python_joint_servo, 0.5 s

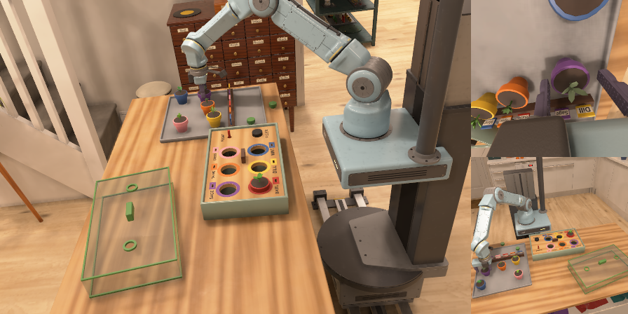R joints 34 51 11 77 -27 63 -36, 610 -287 55, 1 0 -100, -3 -100 0, 68. Torso joints 468. Base. Camera 433 1175 760, 5 -82 -57, -99 2 -11
arm.servo_j([0.588, 0.883, 0.192, 1.336, -0.479, 1.094, -0.621])
arm.gripper.move(0.068)
torso.move(0.468)
base.move(0.000, 0.000, 0.000)

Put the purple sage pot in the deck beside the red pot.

arm.servo_j([0.594, 0.895, 0.195, 1.328, -0.475, 1.095, -0.629])
arm.gripper.move(0.051)
